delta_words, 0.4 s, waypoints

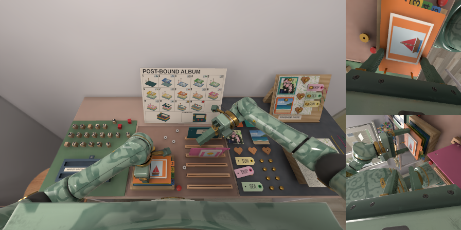R 105 499 236, -81 34 -47, 29 94 17, 26. L -104 607 164, -1 100 -1, 0 -1 -100, 88. Base. Head 0 54. Camera 1472, 0 81 58, 100 0 0

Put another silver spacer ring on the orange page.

R right 0 L right 8 up 36 away 21 close 40 E501500
